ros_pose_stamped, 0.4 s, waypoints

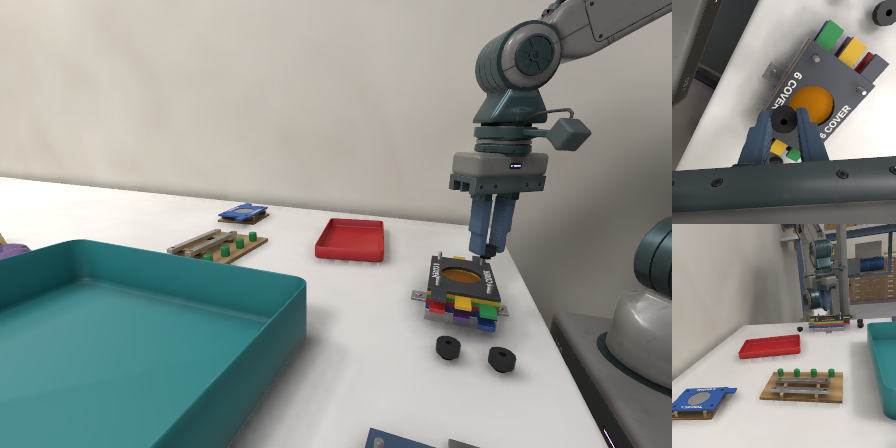R 337 68 90, -1 0 -100, 81 59 -1, 23. Base. Camera 416 521 231, 28 -92 -28, -96 -29 2
pose: {position: {x: 0.3371, y: 0.0683, z: 0.0900}, orientation: {x: -0.452, y: -0.892, z: 0.002, w: 0.003}}
gripper: {position: 0.0226}
base: {forward: 0.0000, left: 0.0000, turn_left: 0.000}

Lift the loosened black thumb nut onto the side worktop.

pose: {position: {x: 0.3363, y: -0.0246, z: 0.0752}, orientation: {x: -0.779, y: -0.627, z: 0.003, w: 0.003}}
gripper: {position: 0.0169}
base: {forward: 0.0000, left: 0.0000, turn_left: -0.001}
